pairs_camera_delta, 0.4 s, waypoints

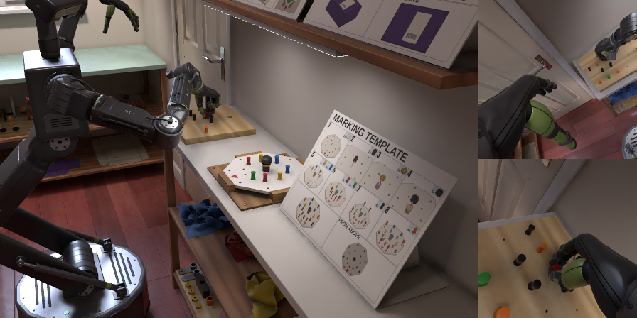R -123 -174 1891, 6 88 47, 63 -40 67, 6, tips 15 35 124, 24 56 125, 6 55 125, -10 40 65, -21 39 59. L -446 -491 1854, 0 91 42, -92 16 -35, 96, tips 15 12 123, 21 -106 124, 4 -106 125, -13 -107 122, -28 -104 102. Base. Camera 685, 0 -91 -42

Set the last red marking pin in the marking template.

R: position x=+2 y=-23 z=-14 rotation rx=+0.0 ry=+0.2 rz=+0.1 grip=-6 thumb thumb_x=+1 thumb_y=+11 thumb_z=-4 index index_x=-1 index_y=-5 index_z=-2 middle middle_x=+0 middle_y=-4 middle_z=-2 ring ring_x=+0 ring_y=+0 ring_z=-4 little little_x=+1 little_y=+1 little_z=-4 | L: position x=+0 y=+0 z=+0 rotation rx=+0.1 ry=+0.0 rz=+0.0 | base forward=+0 left=+0 turn_left=+0.0
